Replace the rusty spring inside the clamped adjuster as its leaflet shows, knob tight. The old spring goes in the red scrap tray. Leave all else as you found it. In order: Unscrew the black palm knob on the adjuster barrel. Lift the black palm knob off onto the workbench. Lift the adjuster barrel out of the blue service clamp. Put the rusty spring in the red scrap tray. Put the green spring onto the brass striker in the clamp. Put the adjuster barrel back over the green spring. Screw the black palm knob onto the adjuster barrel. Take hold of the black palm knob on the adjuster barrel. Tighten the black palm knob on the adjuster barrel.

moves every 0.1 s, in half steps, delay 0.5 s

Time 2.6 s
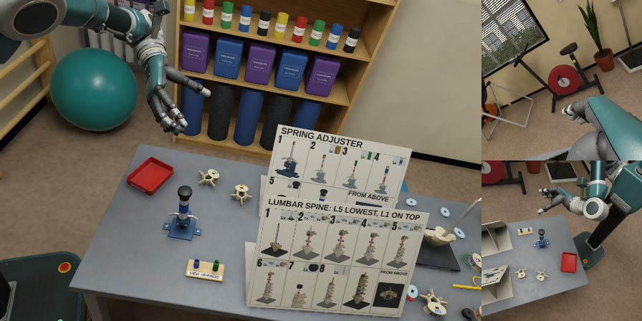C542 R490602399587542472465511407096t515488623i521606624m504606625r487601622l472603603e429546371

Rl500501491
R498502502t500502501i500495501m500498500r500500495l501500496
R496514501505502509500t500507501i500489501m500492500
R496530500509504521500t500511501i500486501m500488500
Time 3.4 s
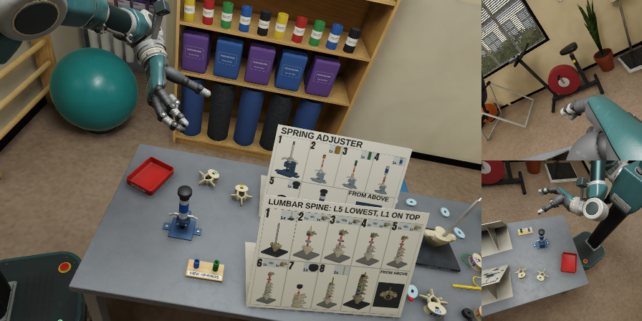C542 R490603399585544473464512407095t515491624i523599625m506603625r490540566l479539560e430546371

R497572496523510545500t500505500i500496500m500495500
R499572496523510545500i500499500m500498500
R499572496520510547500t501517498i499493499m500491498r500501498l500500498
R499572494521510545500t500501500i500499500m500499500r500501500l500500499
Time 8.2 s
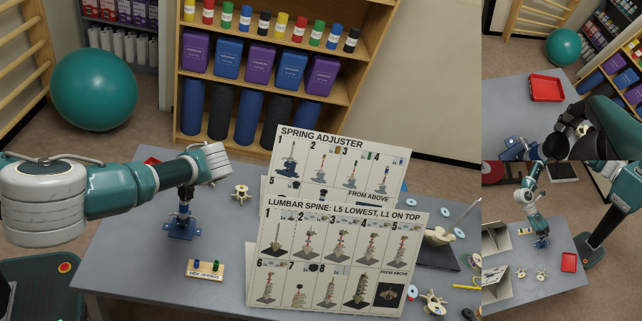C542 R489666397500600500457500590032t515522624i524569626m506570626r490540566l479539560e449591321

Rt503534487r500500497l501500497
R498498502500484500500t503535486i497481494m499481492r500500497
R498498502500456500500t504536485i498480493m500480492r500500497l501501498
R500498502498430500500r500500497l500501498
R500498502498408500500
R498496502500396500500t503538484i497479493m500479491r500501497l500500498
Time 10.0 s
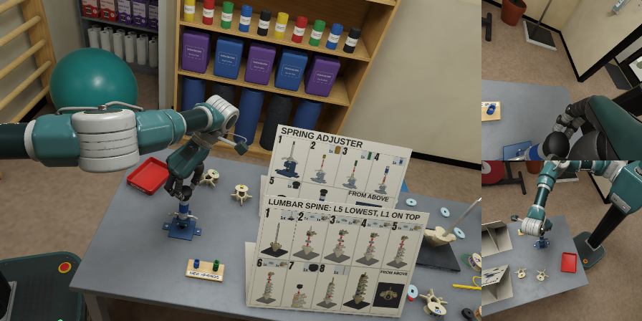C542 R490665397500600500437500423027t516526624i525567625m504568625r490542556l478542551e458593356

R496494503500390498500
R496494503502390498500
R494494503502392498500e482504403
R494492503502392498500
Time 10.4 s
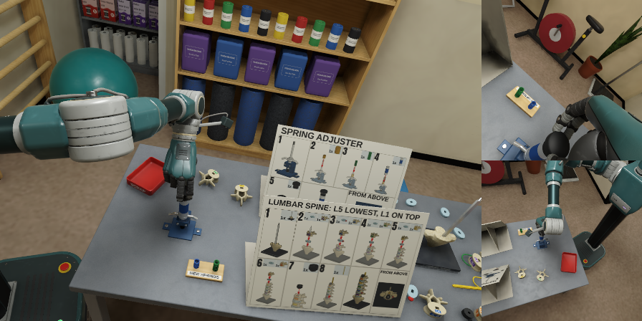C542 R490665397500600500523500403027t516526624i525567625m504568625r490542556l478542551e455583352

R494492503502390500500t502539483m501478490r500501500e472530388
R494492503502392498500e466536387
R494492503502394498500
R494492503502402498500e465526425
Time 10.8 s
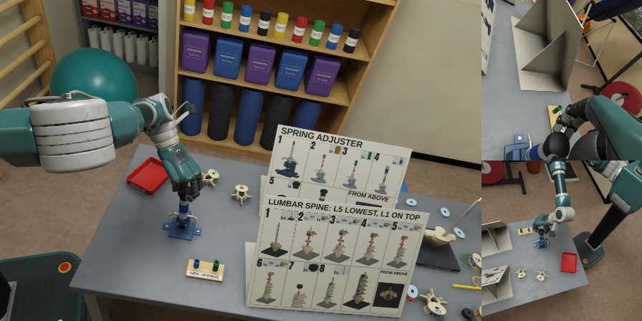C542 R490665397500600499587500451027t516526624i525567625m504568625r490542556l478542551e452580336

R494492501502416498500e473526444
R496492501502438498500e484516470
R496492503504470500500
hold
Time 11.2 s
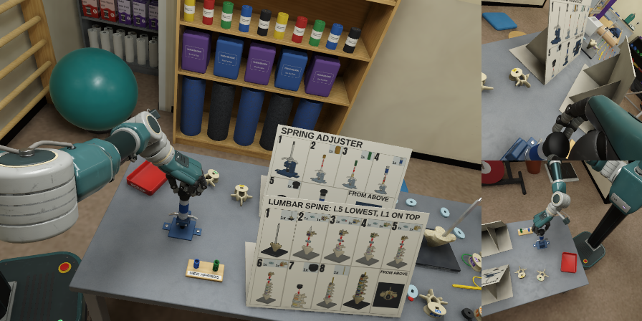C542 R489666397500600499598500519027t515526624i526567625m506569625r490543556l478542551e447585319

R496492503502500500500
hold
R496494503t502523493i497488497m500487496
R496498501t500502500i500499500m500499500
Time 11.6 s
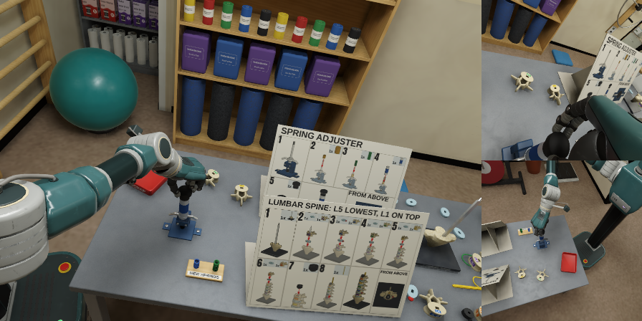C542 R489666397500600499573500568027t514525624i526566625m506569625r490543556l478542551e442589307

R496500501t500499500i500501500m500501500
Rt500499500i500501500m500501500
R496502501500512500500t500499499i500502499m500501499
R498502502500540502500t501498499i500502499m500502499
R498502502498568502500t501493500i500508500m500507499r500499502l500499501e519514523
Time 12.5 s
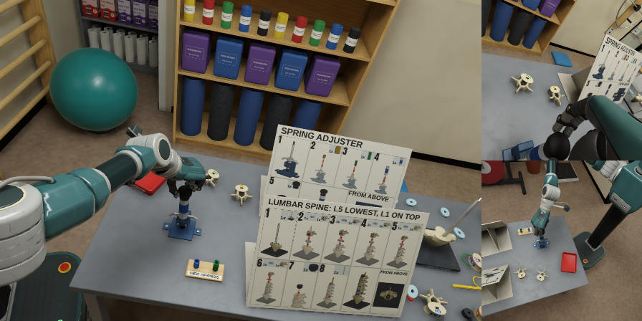C542 R489666397500600500582500558034t514522624i526569625m506572626r490543556l478542551e442590308

R498500500498608500500r500498504l501499503e534500597
R496500500498608502500r500500502e527498592
R498500500498606502500r500500502l500500501
R498500502498606502500l500500501e514504578
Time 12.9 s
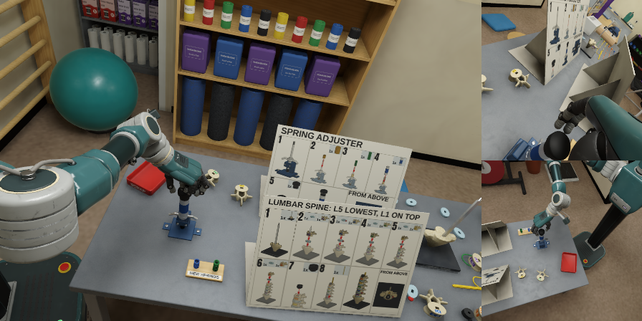C542 R489666397500600501599500488044t515518625i525575626m506577625r490541560l478540555e450592321

R496502500500608502500r500500502e508492578
R498498502500608502500l500501501e503486571
R498498500500606502500
R498498500500606502500e506526533
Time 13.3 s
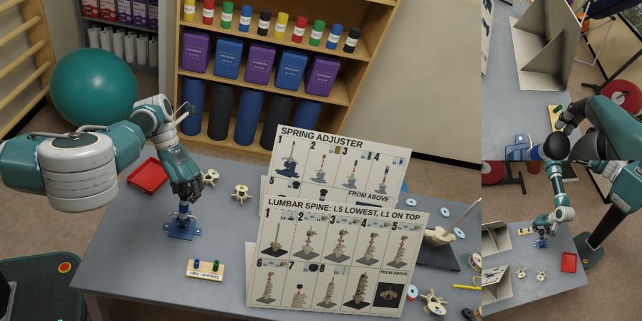C542 R490666397501600501560500420042t515518625i524575626m506575625r490540564l479538558e456592340

R498500500500606502500
R498500500498606500500
R498500500500606500500
R498498500500606500500
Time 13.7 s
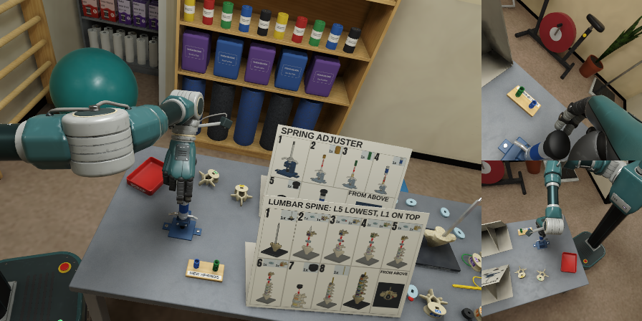C542 R489666397500600501483501401042t515518625i524575626m506575625r490540566l479539559e457591354

R498498498500606500500e499514458
R498500500500606500500
R496498500500606498500
R496498500502606498500
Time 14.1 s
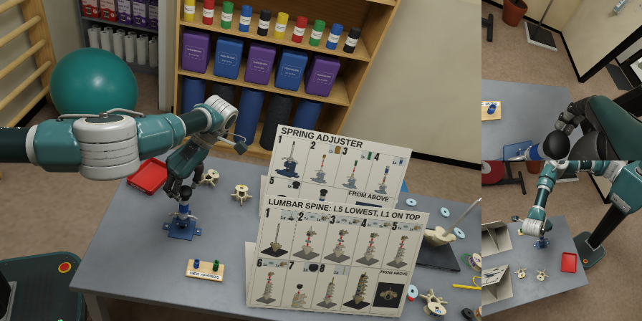C542 R490666397500600500417500444042t515518625i524575626m506575625r490540566l479539560e458598354

R496498500502608498500
R496498500502608500500
R496496501502606498500
R496496503502598498500
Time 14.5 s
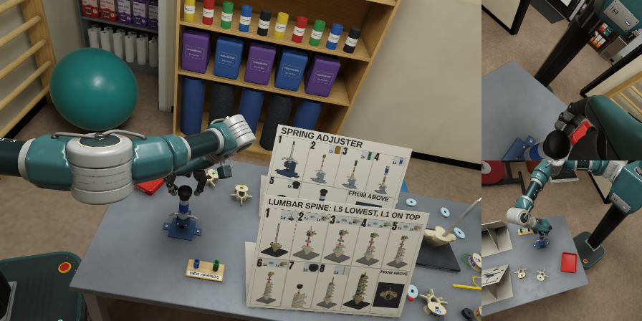C542 R490666397500600499402500521042t515518625i524575626m506575625r490540566l479539560e457600342

R496498503502584498500
R496498503502560498500
R496498501502528498500
hold
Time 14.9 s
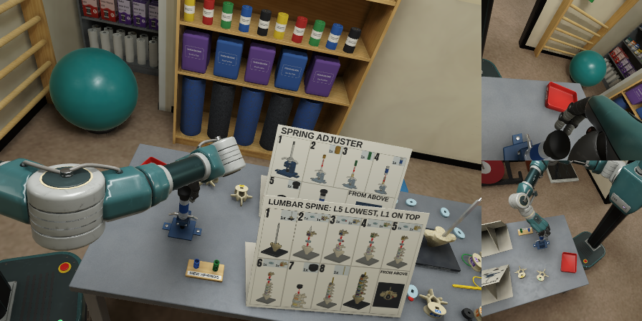C542 R490666396500600499448500586042t515518625i524575626m506575625r490540566l479539560e451598321

R498500502
hold
Rt500505500i500494500m500495500
R496498501498504500500
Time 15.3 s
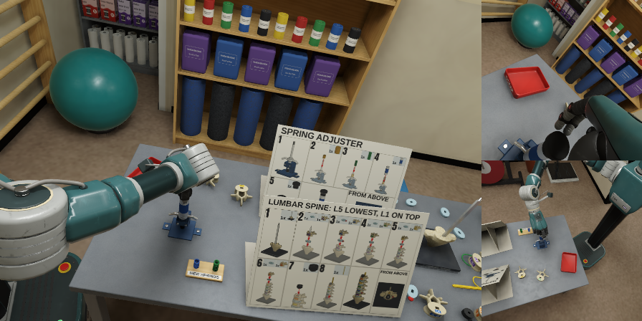C542 R489666397500600500491499600042t515518625i524575626m506575625r490540566l479539560e446594312

Rt500505500i500494500m500495500
Rt500505500i500494500m500495500
R498500500t500500499i500499500m500495500
Rt501507499i499496499m500497499
R498500500500488500500t502524493i498488496m500491496r500501498l500500498
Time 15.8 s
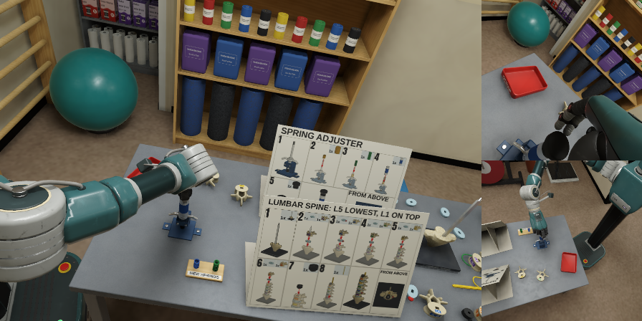C542 R489666397500600501491499600037t515520625i524572626m506572625r490540566l479539560e445594312

R498500500500460498500t504539485i497480493m500483492r500500497
R498498500500432498500t504542482i497477492m499480491r500500497l501500497
R500498502498410500500t504541482i497476492m499480491r500500497
R500498502498398500500r500500497l501501498
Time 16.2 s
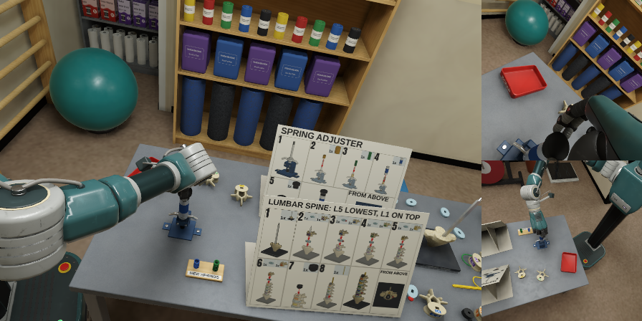C542 R489666397500600500493500600032t515522624i524568626m506569626r490540566l479539560e445594312

R500498502498392500500i497476491r500500497l500500498e538512601
R500496502498392500500r500500497l500500498
R498496502498392500500
R498496502498392498500r500501497l500501498
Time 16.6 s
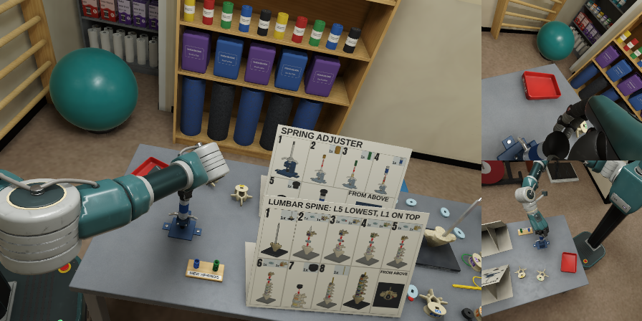C542 R489666396500600500449500586028t516525624i524568626m505568625r490540563l479539556e451599320

R498496502498392498500
R498496502498392498500e504484567
R498496502498392498500m500480491r499501499l500501498e499466556
R498496502498392498500
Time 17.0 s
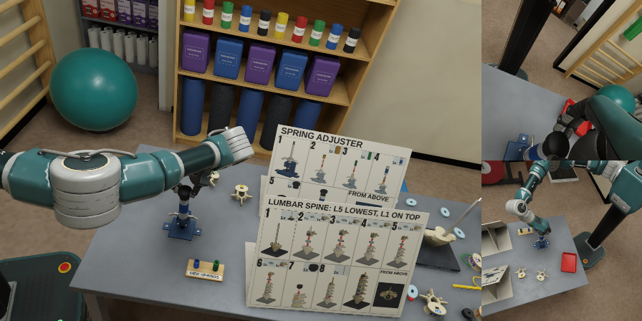C542 R489665397500600501402500522028t516525624i524568626m505568625r491540559l479540554e457601340

R498496502498392498500e495466522
R498496502498392498500r500502499
R498496502498392498500
R498496502500392498500
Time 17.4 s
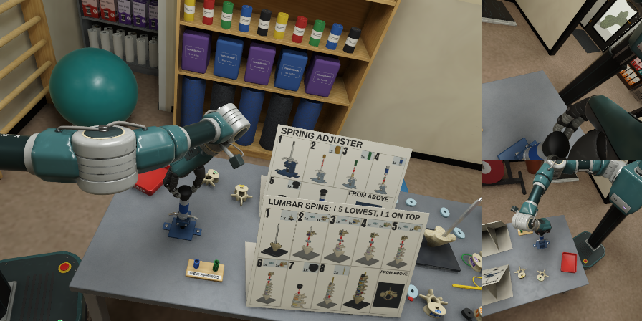C542 R489665397500600501417501445028t516525624i524568625m505568625r490541557l479541552e458597354

R498496504500392498500e490466465
R498496504500392498500
R498496504500394500500e488482436
R498494504500394500500
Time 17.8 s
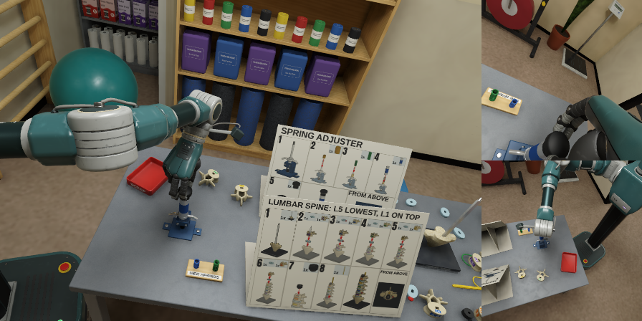C542 R489665397500600500483500401028t515525624i524568625m506568625r490543556l478541551e457590354

R496494503500394498500
R496494503500394498500
R496494503500392498500
R496494501500394498500
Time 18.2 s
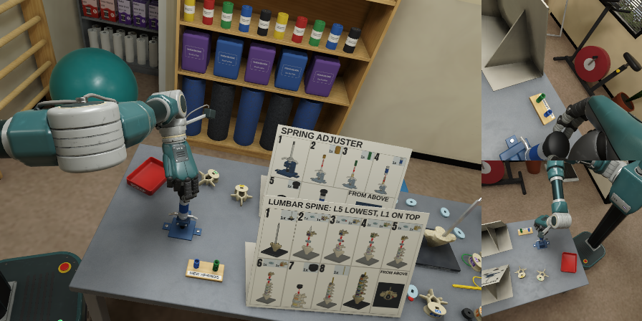C542 R490665397500600500560500420028t515525624i524568625m506568625r490543556l478541551e454584344

R496494501500396498500
R496494501500402500500e465520425
R496494501502416500500e474526446
R496494501502438498500
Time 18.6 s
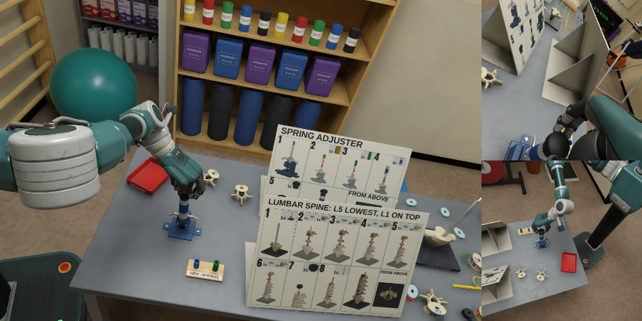C542 R490665397500600500599500489028t515525624i524568625m505568625r490543556l478541551e449583324

R498494502502468498500
hold
hold
R498496504t503535486i497480493m500482493
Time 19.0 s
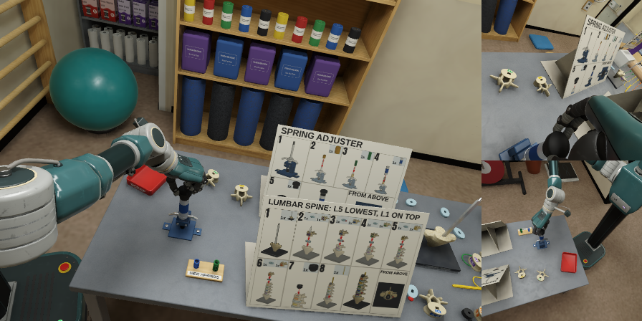C542 R489665396500600499582501558028t515525624i524568625m505568625r490543556l478541551e442588309

R498500504t501516496i499491498m500492498
Rt500499500i500501500m500501500
R496500501500506500500
R496500501500530502500t500499500i500502500m500502500
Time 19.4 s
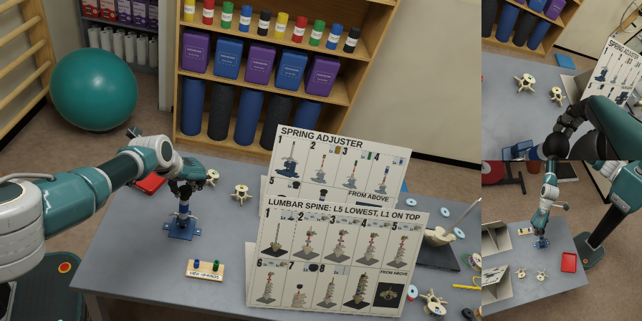C542 R489665396500600500573500568028t515525624i524568625m506568625r490543556l478541551e441588307

R496502501500558502500t501499500i500502500m500502500
R498502502500582500500t501496500i500504500m500504500e526522533
R500500500500600500500t501494500i500506500m500507500r500500503l501498503
R498500500500606502500t500496500i500504500m501505500r500499504l500498505
R498500502498608502500t500499500m501501500r500498507l500499504
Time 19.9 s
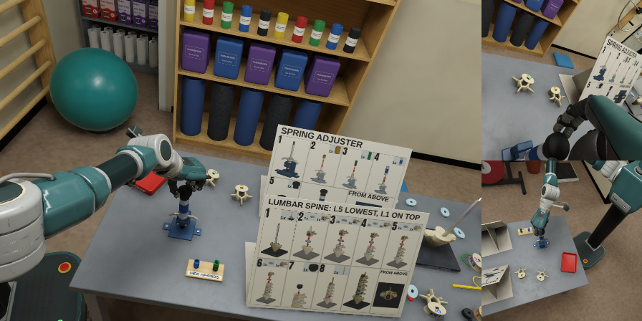C542 R489665397500600500579500561033t514522624i524570626m506571626r490543556l478541551e442589308

R498502502498608502500t500501500m500498500r500499504l500499505
R498500502498608500500i499500500r500500503e530498596
R498502500498608502500r500500502l501500503
R498500500498608502500e518506583
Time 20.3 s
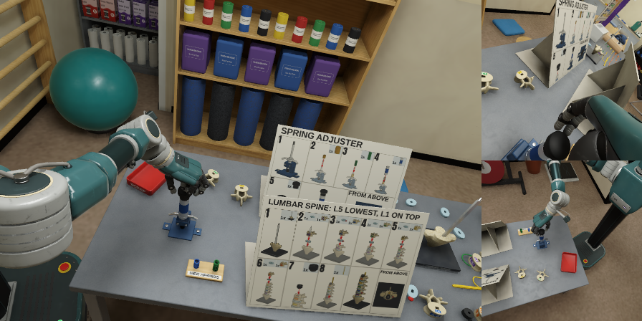C542 R489665397500600501600500496044t515517624i524575626m506577626r490543559l479540554e449591319

R496502500498608504500r500499501e510496580
R496500500498606502500r500499501e505490573
R498498500500606502500r500499501e502494561
R498498500500606500500
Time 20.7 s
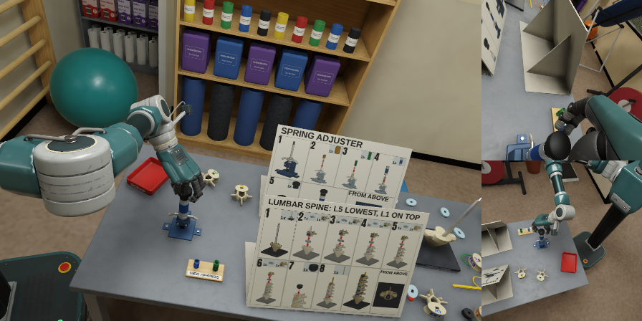C542 R490665397501600501566500425042t515518624i524575626m506575626r490541564l479539558e455592339

R500498500500606500500r500500501
R498500500500606502500
R498500500500606502500
R496500500500606500500e502522480
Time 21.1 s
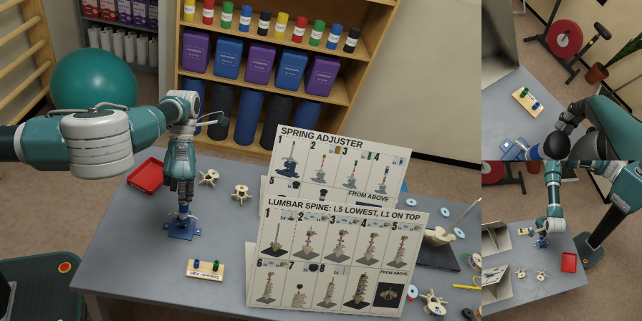C542 R489666397500600500491500400042t515518624i523575626m506575626r490540565l479539559e457590353

R498498500500606498500
R498498500500606500500
R496500500502606500500
R496500500502606498500
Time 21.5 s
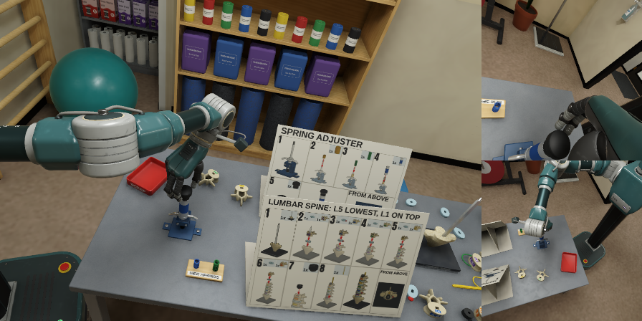C542 R490666397500600500428500430042t515518624i523575626m506575626r490540566l479539559e458595356

R496496500500606498500
R496496500500608500500
R496498501502608498500
R496498501502604498500
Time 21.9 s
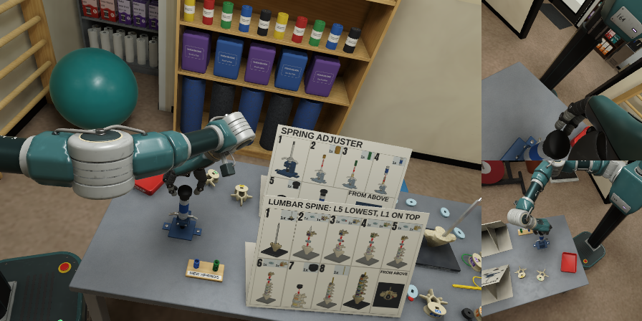C542 R490666397500600500401500513042t515518624i523575626m506575626r490540566l479539559e458599344

R496498501502590498500
R496498503502570498500
R496498503502540498500
hold
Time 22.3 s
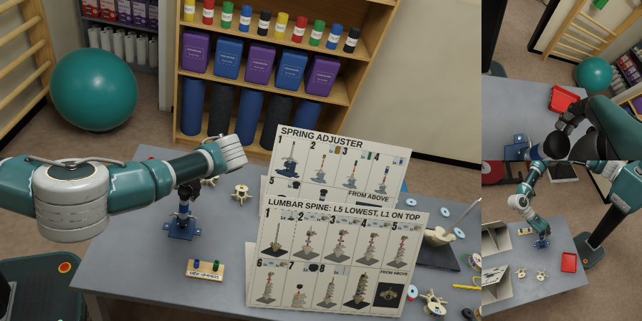C542 R490666396500600499442501581042t515518624i523575626m506575626r490540566l479539559e452597323

hold
hold
R496498501500502498500t500503500i500496500m500497500
R496498501500504498500t500505500i500494500m501494500
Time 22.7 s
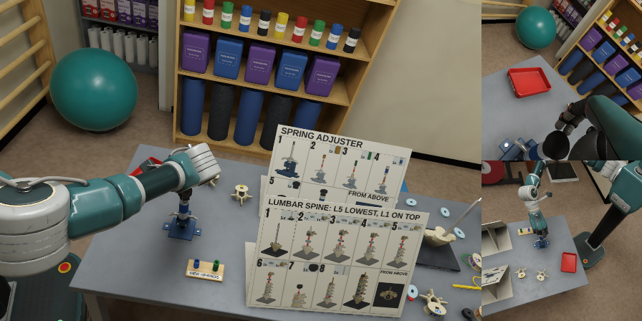C542 R489665397500600500491500600042t515518624i523575626m506575626r490540566l479539559e446593312

R498498502500504500500t500505500i500494500
R498500502t500505500i500494500m500494500
Rt499500500i500499500m500499500
R498500500500494500500t501516496i499492498m499492497r500500499l500500499
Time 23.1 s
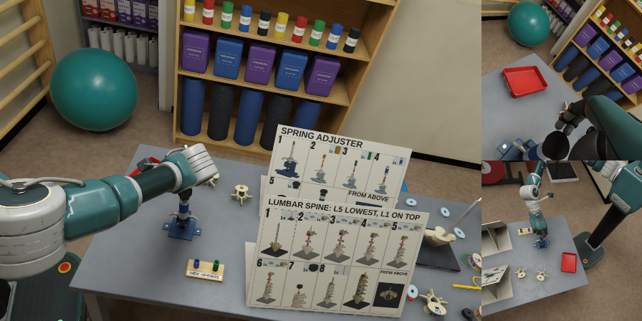C542 R490666397500600500492500600041t515519624i523574626m506574626r490540566l479539559e445593312

R498500500498470500500t503532489i498485495m499485494r500500497l500500497
R498498500498442500500t505542481i498478492m499479490
R498498502498418500500t504540483r500500497l501500497e535520561
R498498502500402500500t504540482i497477492m500479491r500500497
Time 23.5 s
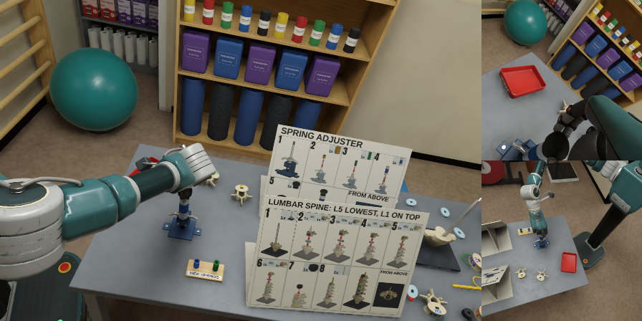C542 R489665397500600500494500600033t515522625i524569626m506569626r490540566l479539559e445593312

R498496502500394500500r500500497l501501498
R498496500500392498500r500500497l500500498
R498496500498392498500
R498496500498392500500r500501497l500500498
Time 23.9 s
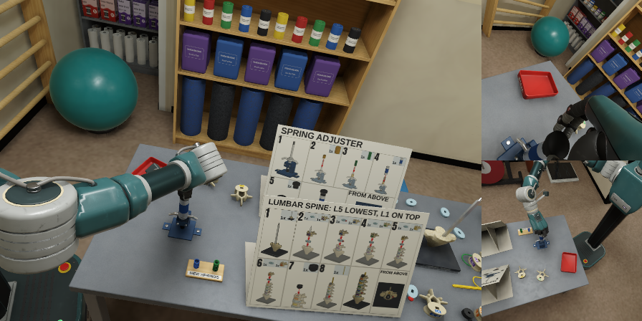C542 R490665397500600500456500590028t516525624i525568625m506568625r490540563l479539556e450596319

R498496500498392500500
R498496500498392498500e507490573
R498496502498392498500t504540482r499501499l500501499
R498496502498394498500e496464546
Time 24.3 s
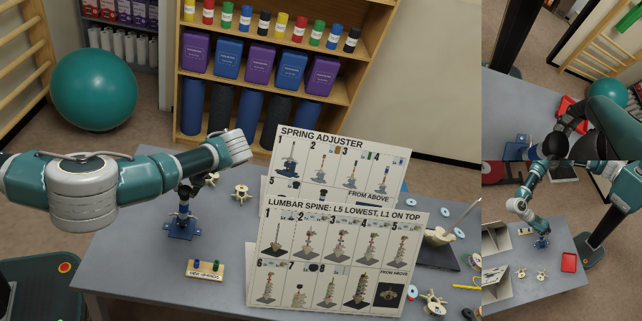C542 R490665397500600501405500530028t516525624i524568625m507569625r490540559l479539554e457600338

R498496502498394498500
R498496502498392498500r500501499l500501499e493460511
R500496502500392500500
R498496502500394500500
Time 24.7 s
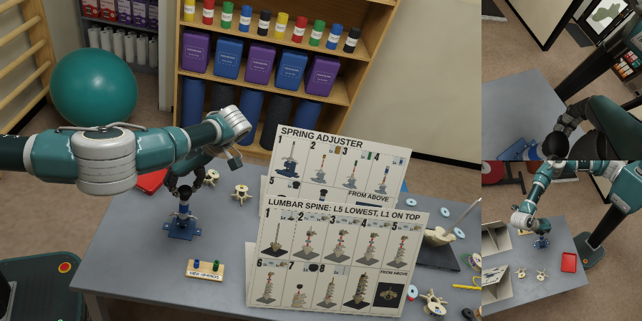C542 R489665397500600501413500451028t516525624i524568625m507569625r490541557l479540552e458598353

R498496502500394498500
R498496502500392498500
R498496502500392498500
R498496502500394498500
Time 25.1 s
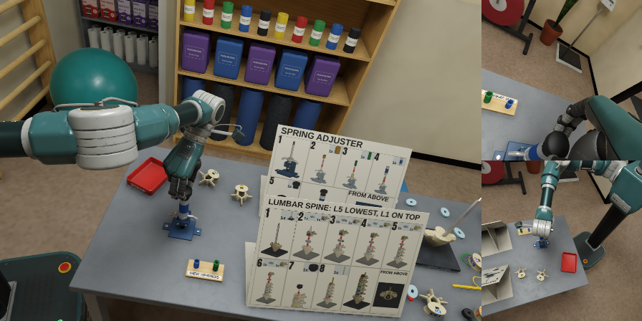C542 R489665397500600500476500403028t515525624i524568625m507569625r490542556l478541551e457590355

R498494504500394500500
R498494504500394500500
R498494504500394498500
R496494503500394498500
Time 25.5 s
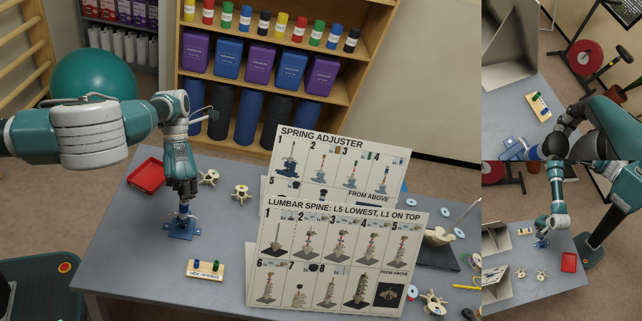C542 R489665397500600500545500411028t516525624i524568625m507569625r490542556l478542551e455585349

R496494503500394498500
R496494503502398498500
R496494503502410500500e470534432
R496494503500426500500e480548447
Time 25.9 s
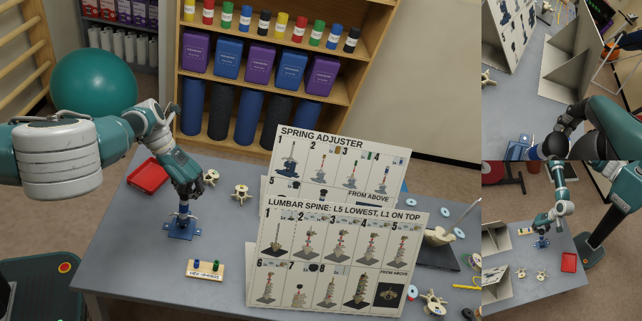C542 R490665396500600500598500480028t515525624i524568625m507568625r490542556l478542551e450582327

R498492504502456498500
R496492503502484498500
hold
hold
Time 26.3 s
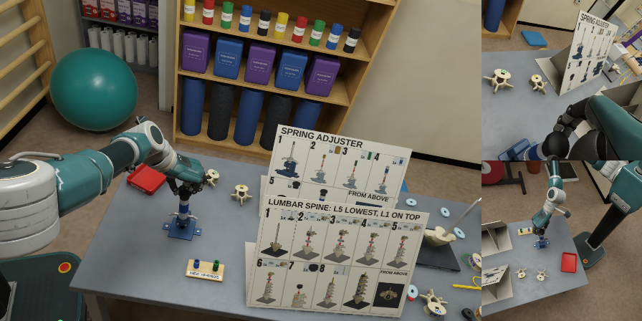C542 R490665396500600499585501552028t515525624i524568625m507569625r490542556l478542551e443587310

R498496504t503524492i498487496m499488495
R498498504t500502500i500499500m500499500
Rt500499500i500501500m500501500
R496500501500506500500t500499500i500502500m500502500
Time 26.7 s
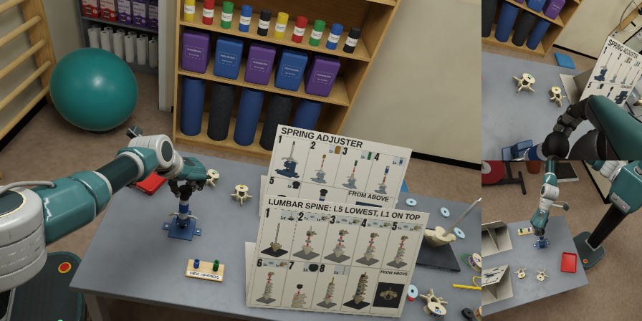C542 R490665396500600500573500568028t515525624i524568625m507568625r490542556l478542551e441591307

R496502501498530502500i500503500m500502500
R496502501500558502500t501499500i500503500m500503500
R498502502500582500500t501493500i500506500m500507500r500498502l500499501e525522529
R500500500500598500500t500495500i500504500m500507499r500498506l501498505
R500500500500606500500t500498500m499502500l500499504
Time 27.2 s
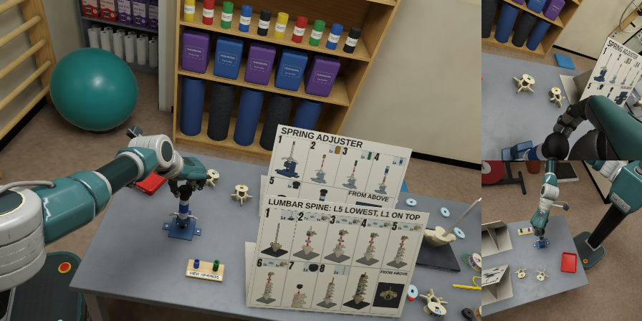C542 R490665397501600501573499568033t514522625i524569626m507570626r490542556l478542551e441591307

R500500502498608500500m499498500l501498503
R498502502498608502500t500501500r500500502l500499504e538492599
R498502502498608502500r500500502e530490596
R498498500498608502500r500500502l500501503
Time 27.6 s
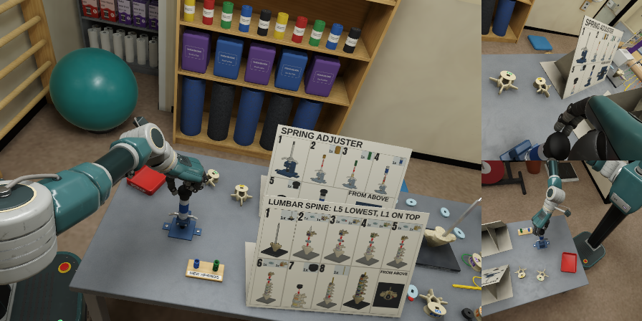C542 R489665397500600501596500526042t515518624i524574626m507576626r490541557l478541551e446594314

R496500500498608502500r500500502l501500502e518500585
R496502500498608504500r500500502e510484584
R498500500498608502500e504484577
R498498500498608502500r500500501e501492561
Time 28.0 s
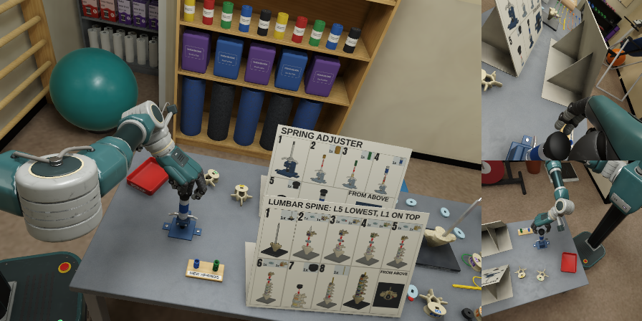C542 R490665397500600501590500457043t515518624i524575626m506576626r490540562l479539556e453593328

R498498500500606502500e502506547
R498498500500606500500
R498500500500606500500
R498500500500606500500
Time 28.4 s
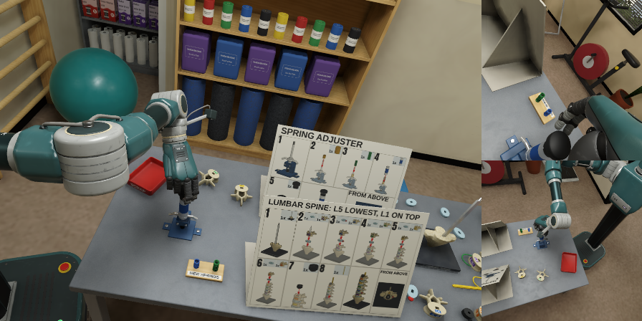C542 R490666397500600501521501402043t515518624i524575626m506575626r490540565l479539560e457591350

R498500500500606500500e504524482
R496498500500606500500
R496498500502606500500
R496500500502606500500
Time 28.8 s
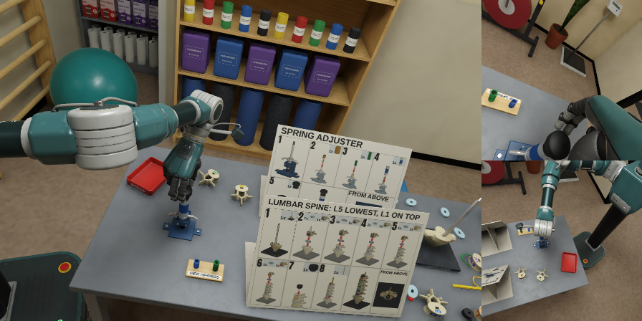C542 R490665397501600500452500412043t515518624i524575626m506575626r490540566l479539560e457592356

R498500500502606500500
R498498500500606500500
R496496501500606498500
R494496501502606498500
